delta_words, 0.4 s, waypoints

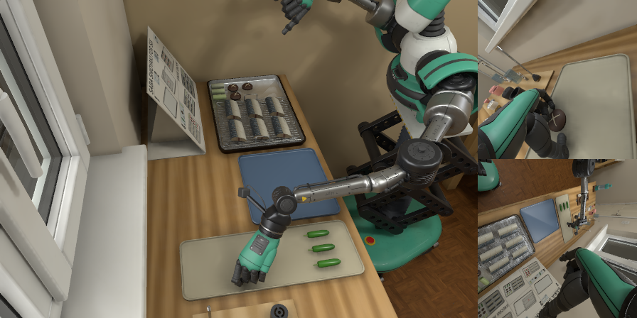R 120 471 1073, -70 69 21, 17 44 -88, 72, tips 15 -12 123, 15 105 124, 6 43 74, -10 40 66, -21 40 59. L 26 885 500, -2 100 -1, 59 2 80, 34, tips 15 -13 109, 15 -80 110, 6 -43 74, -10 -40 66, -21 -39 59. Base. Camera 890, 0 70 72, 100 0 0

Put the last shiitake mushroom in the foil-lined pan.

R right 0 tipaway 0 L right 0 close 11t502491497i501508497m500500498r500500498l501500499 B500500500
